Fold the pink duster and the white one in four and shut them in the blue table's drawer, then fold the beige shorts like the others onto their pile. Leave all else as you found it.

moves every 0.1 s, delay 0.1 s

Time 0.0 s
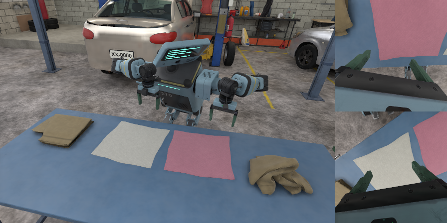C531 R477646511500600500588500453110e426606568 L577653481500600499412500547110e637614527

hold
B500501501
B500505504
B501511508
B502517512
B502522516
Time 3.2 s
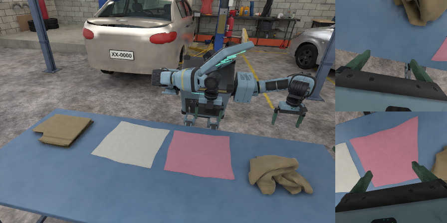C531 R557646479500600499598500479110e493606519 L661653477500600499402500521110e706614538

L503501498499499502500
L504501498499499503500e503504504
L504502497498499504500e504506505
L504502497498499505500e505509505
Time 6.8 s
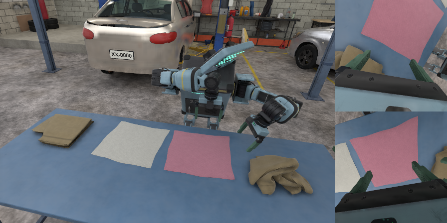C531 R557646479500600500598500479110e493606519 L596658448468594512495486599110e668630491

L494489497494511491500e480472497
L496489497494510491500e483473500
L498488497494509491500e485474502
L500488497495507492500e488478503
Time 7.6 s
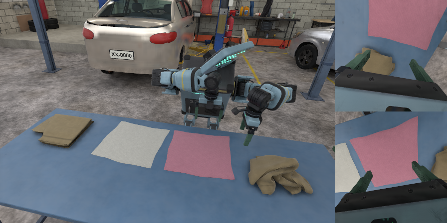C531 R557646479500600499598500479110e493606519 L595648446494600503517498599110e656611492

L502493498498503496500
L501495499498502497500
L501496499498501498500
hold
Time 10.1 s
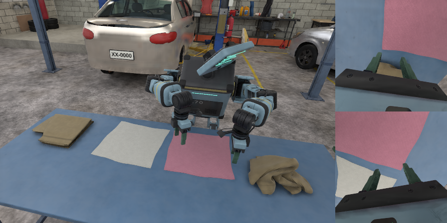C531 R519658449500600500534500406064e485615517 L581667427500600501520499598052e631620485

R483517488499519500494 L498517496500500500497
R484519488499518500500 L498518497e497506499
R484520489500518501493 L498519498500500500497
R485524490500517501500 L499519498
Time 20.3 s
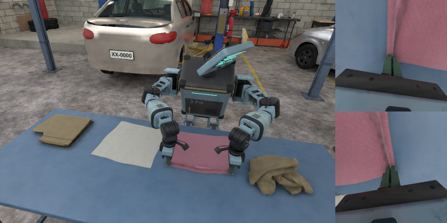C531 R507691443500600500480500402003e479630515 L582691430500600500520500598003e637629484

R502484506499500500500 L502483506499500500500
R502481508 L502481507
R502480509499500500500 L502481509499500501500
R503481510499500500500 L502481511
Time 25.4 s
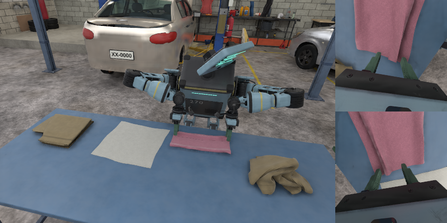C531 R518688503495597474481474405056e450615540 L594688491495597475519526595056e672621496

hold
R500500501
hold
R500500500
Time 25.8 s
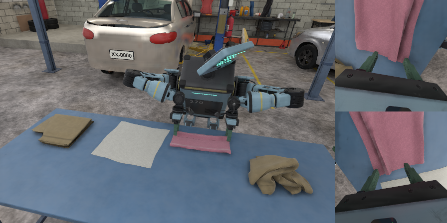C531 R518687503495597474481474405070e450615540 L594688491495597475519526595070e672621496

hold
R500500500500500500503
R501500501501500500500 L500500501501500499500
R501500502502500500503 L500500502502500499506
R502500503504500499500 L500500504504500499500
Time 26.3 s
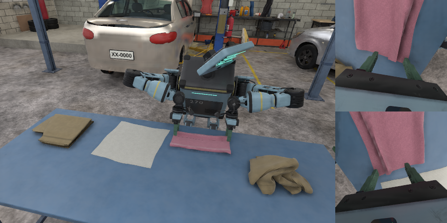C531 R518687504495597475481475405076e450615540 L594688492496597476519525595071e672621496

R503501505506500498506 L501500506506500499505
R503501506507500498500 L501500507508500498500
R503501506508500498505 L501501507508500498505
R503501506508500498500 L501502508508500498500
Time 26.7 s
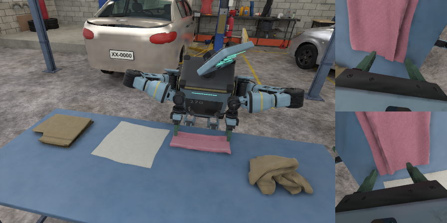C531 R519688506497599484480484403087e450616539 L594688494497599485520515597086e671621495

R503502506508500498500 L501502508508500498503
R503505506508500498500 L501505507508500498500
R502508505507500498503 L501508506507500498500
R501508503505500499500 L501508504504500499500
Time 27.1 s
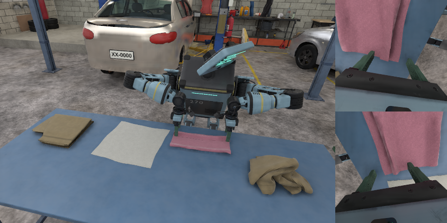C531 R520689508499600496480496402090e450618538 L594689497499600497520503598089e671623494

R501506502e501500498 L500506503502500499500
R501503501501500500500 L500503502
R500501500 L500501501501500500500
hold
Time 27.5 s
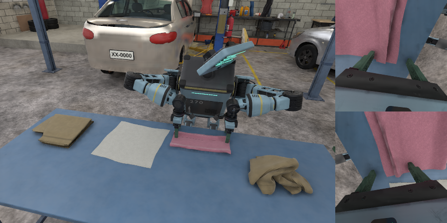C531 R521691509500600500480500402090e451618537 L594691498501600500520500598089e670624494

hold
hold
R500500501500500500495 L500500501500500500496
R501499503500500500490 L501499502500500500491
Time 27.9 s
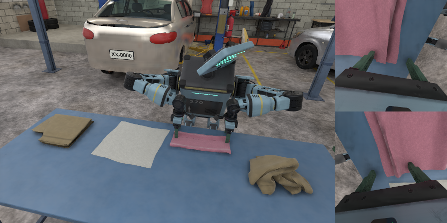C531 R521692509500600500480500402089e451618537 L594692499500600500520499598089e670624494

R501499503 L501499502
R501499503500500500494 L501500502500500500495
R501500503 L501500503
R501500503500500500495 L501500503500500500495
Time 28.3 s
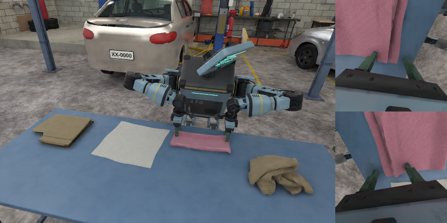C531 R521691511500600500480500402074e451618537 L595691500500600500520499598075e671624494

R501500503 L501500503
R501500503500500500495 L500500503500500500495
R501500503 L500500503
R501500503500500500494 L501500503500500500495
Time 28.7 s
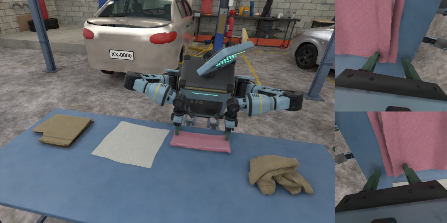C531 R521691512500600500480500402064e451618537 L595691501500600500520500598065e671624494

R501500503 L501500502
R500500503 L501500502
hold
L500500501
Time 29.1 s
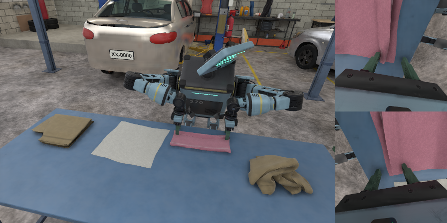C531 R521691513500600500480500402058e451618538 L595691502500600500520500598060e671624494

hold
hold
R501500502500500500497 L501500502500500500496
R502500504500500500495 L501499503500500500492
R502499505 L501499504e500496501
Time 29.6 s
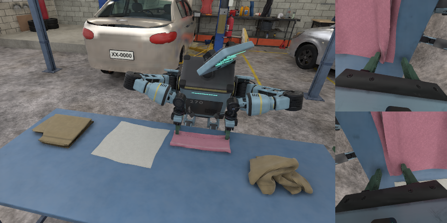C531 R522691514500600500480500402053e451618538 L595691503500600500520500598052e671624494

R502499505500500500497 L501500504500500500495
R501500506 L501500504
R501500506 L501500504500500500496
R501500505 L501499504
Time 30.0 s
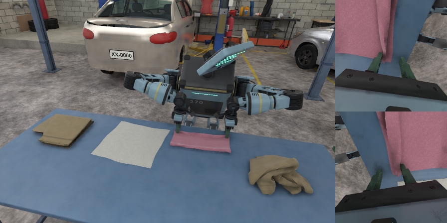C531 R522691516500600500480500402050e450618538 L596691504500600500520500598043e671623495

R502500505500500499495 L501499504500500500496
R502500505 L501500504
R501500505500500500497 L501500504500500500496
R501500505 L501500504
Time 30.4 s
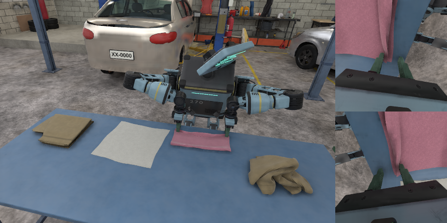C531 R523691519500600500480500402042e450618538 L596691506500600500520500598035e671623495

R501500505 L501500504
R501500503
hold
L500500500
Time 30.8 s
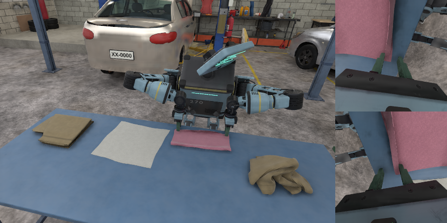C531 R523691520500600500480500402042e450618538 L596691507500600500520500598035e671623495

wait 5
R501499505500500500488 L501498502500500500485
R503497509500500500484e502494501 L501495504
R502496508 L501494504
R501495503 L501493502
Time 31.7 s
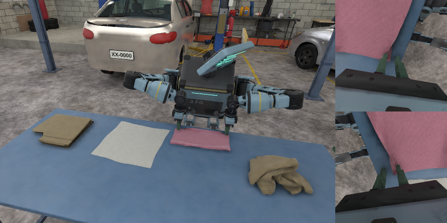C531 R524690522500600500480500402026e450616539 L596690508500600500520500598020e671622495

R501493500 L500492500
R501491499 L499492499
R501489499 L500491499
R501487498 L500491499
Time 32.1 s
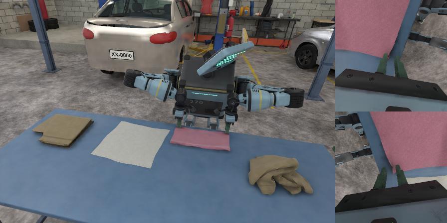C531 R524687522500600500480500402026e450614540 L596686509500600500520500598020e672620496

R501491498500502500500 L500494498500499500500
R501496497500504500500 L499497499500496500500
R502497495500506500500 L499497498500493500500
R503495492500509500500 L499497498500490500503e499493502
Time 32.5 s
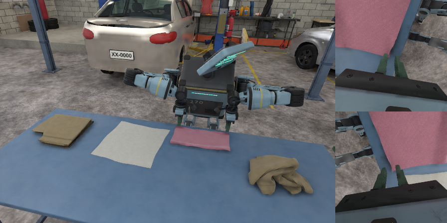C531 R524684521500600500476500403026e451613540 L596684508500600500516500599020e672619496

R504493490500513500500 L500496497500486500500
R505491488500516500500 L499494497500483500500
R506491487500517500500e509490496 L499494497500482500500
R506491487500517500500 L499494496500482500500
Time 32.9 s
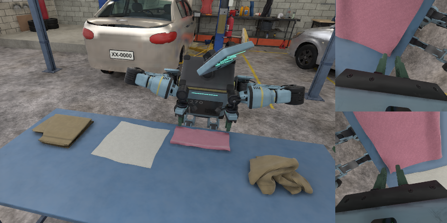C531 R526681518500600500460500409026e453611539 L596682507500600500498500600023e672617497

R506491487500517500500e506498494 L499494496500481500500
R505491487500517500500e505505492 L499494496500481500504
R505492487500517500500e506501493 L499494497500482500500
R505492488500516500503e508497494 L499494497500483499500
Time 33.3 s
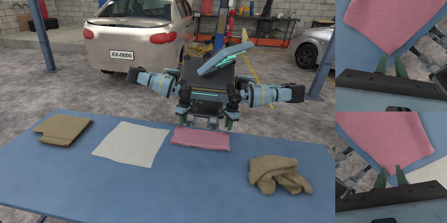C531 R529677512500600500438500422026e456610536 L596679505500600500470500595027e672615498

R505492490500514501500 L499495497500485500500
R504494492500512500500 L500497498500488500500
R503496494500508500500 L500497498500491500500
R501497496500505500500 L500498499500495500500e500504499
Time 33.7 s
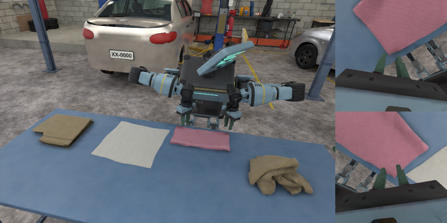C531 R531673507500600500421500439029e460608534 L596677504500600500448500585027e672613498

R500499498 L500499500500498500500
hold
hold
Re498507498
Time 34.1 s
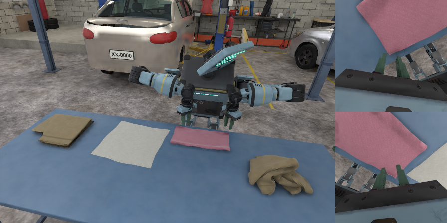C531 R532673507500600500419500441029e460608534 L596677504500600500445500583027e672614498

Re495519494
Re494529491
Re495530491
Re497531491
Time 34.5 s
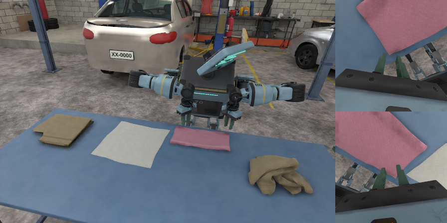C531 R532673507500600500419500441029e458618531 L596677504500600500445500584027e672614498

Re498533491
Re501534490 Le500500500
Re503533491
R501501500e506532491
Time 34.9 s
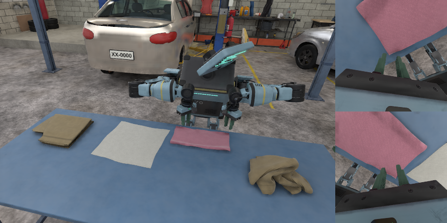C531 R532673507500600500419500441029e458629528 L596677504500600500445500584027e672614498

R501501501e506534492 L500501500
Re509534492
R500500500500499501500e511534492
Re510528494
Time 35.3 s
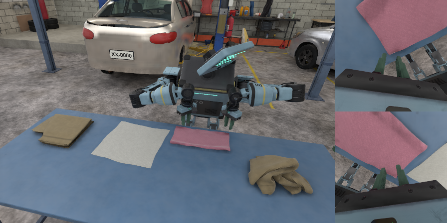C531 R532673507500600500419500441029e462647524 L596677504500600500445500584027e672615498

R500501499501501500500e507517497
R500501498e505507498 L500500500500499500500
R502501495500503500500 L500500500500497500500
R503501492499505500500 L500500500500496500500
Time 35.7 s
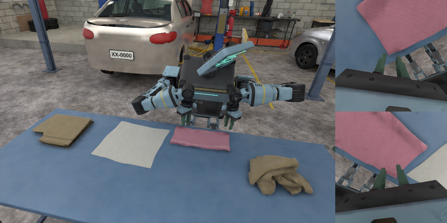C531 R532673506500600500419500441029e464652523 L596677504500600500445500583027e672614498

R504502489500507500500 L500500500500495500500
R505502486500509500500 L500500500500493500500
R507503484500511501500 L500501500500492500500
R509503484500511501500 L500501500500492500500
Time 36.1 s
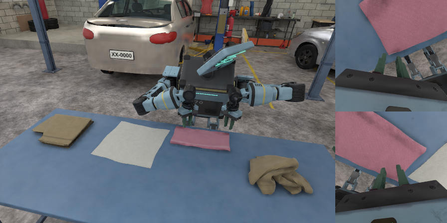C531 R534674501500600500412500452029e467651521 L596677504500600500437500577027e672614498

R510504484500511500500 L500501500500492500500
R512504484499511500500 L500502500500492500500
R513504484499511500500 L500502500500491500500
R514504485500511500500 L500502500500491500500
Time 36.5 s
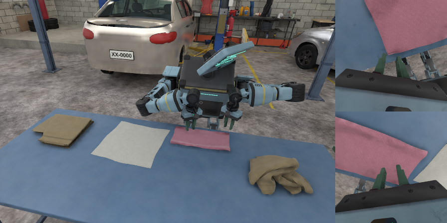C531 R539675494500600500406500467029e473651518 L596677504500600500428500569027e672614498

R515505485500511500500 L500502500500492500500
R516505486499511500500 L500503500500492500500
R517505486499511500500 L500503500500492500500
R518505487500511500500 L500503500500492500500
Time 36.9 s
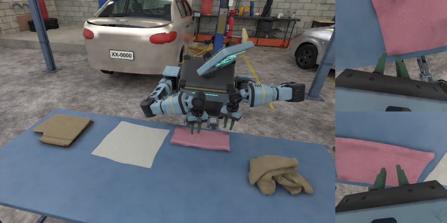C531 R545677489500600500402500482029e479651515 L596678504500600500420500560027e672614498

R518505487500511500500 L500504500500492500500e498497501
R518505488499511500500 L499504500500492500500
R519506489499511500500 L499504500500492500500
R521506489500511500500 L500504500500492500500
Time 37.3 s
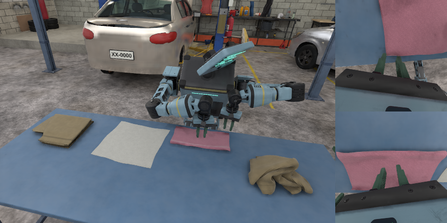C531 R553679484500600500400500498029e487651513 L595680504500600500413500550027e672613498

R522506489500509500500 L500505499500492500500
R523505490499507500500 L500506499500491500500
R525506490499506500500 L500506500500491500500
R527506490500504500500 L500506500500492500500
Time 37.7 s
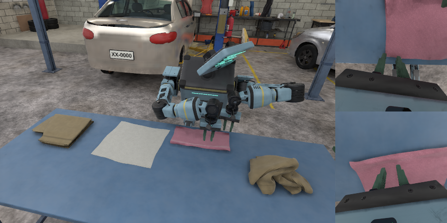C531 R565682479500600500401500513029e499650510 L595682503500600500407500537027e671614497

R530507490500503500500 L500506500500492500500
R531508490499503500500 L499507500500492500500
R531509490499503499500 L499508500500492500500
R530509490 L499509499500493500500
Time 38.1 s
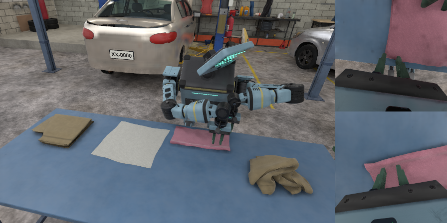C531 R578686476499600500402499519029e513650510 L595685503500600500403500525027e670616497

R524510492500501500500 L499511499500496500500
R516511495e516495501 L499514499
R508511497e506493500 L499512499
R502508499499500500497e499495500 L499508500
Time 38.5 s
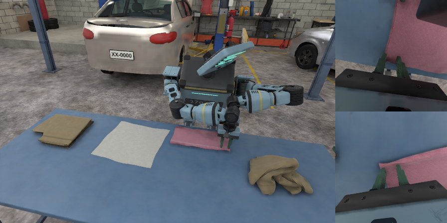C531 R587690473499600500402499520029e521648510 L595691503500600501402500521027e669618495

R500506500500500500509e498498500 L500504500
hold
hold
hold
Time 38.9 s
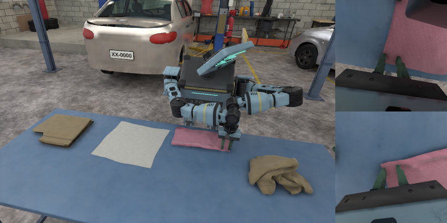C531 R587692473499600500402499520028e521647510 L595692503500600500402500521027e669618495

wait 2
R497503500500500500494 L498502500500499500494
R495503501500500500490 L496502501500499500490
R495503501 L496502501500500500500
R496503501500500500493 L497502501500501500494
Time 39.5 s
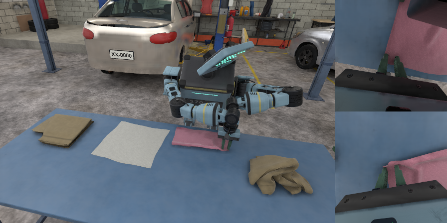C531 R586692473500600500402500520018e519647510 L594692503500600500402500520018e668618494

R496503501 L497502501
R495503501 L496502501
hold
hold
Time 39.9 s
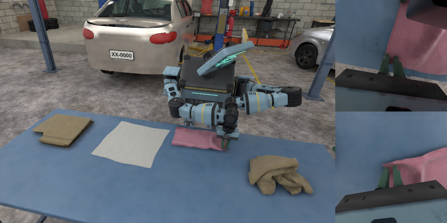C531 R585692474500600499402500520012e518647510 L592692503500600500402500520013e667618494

hold
R499503500501500500494 L500502500500500500494
R499503500501500500494 L500502500500500500494
L500502500500500500495
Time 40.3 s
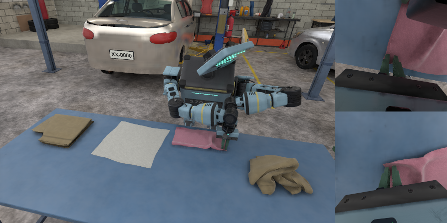C531 R585692474500600500402500520003e517647510 L592692503500600500402500520009e666618494

L500502500501500500495
hold
hold
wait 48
R499499500
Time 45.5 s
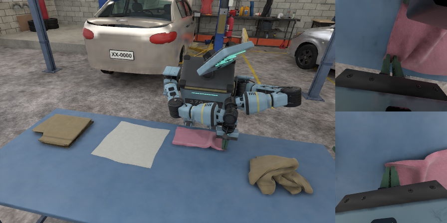C531 R585692474500600500402500520002e517647510 L592692503499600500402499520008e666618494

R499496500
R500494500
R500493501500500500513
R499495502
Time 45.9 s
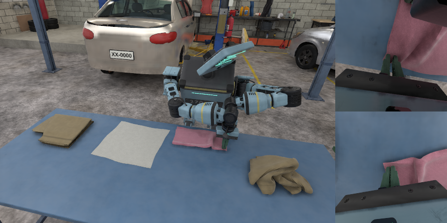C531 R585689474500600500402500520005e517646510 L592692503499600500402499520008e666618494

R497498503500500500523
R496500504
R496500504500500500514
R495500503
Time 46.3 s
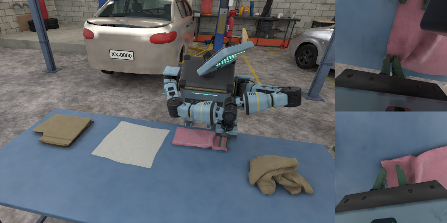C531 R583689475500600500402500520042e515646510 L592692503499600500402499520008e667618494

R496500503e493495500
R498502502e495493500
R499504501e497495500
R499506500
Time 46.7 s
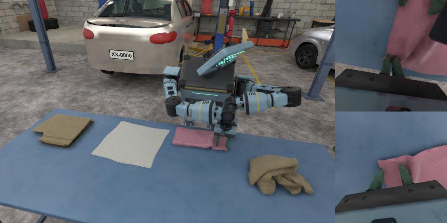C531 R582690476500600500402500520042e513645509 L592692503499600500402499520008e666618494

R499507500
R499507500
R500505500
R500503500
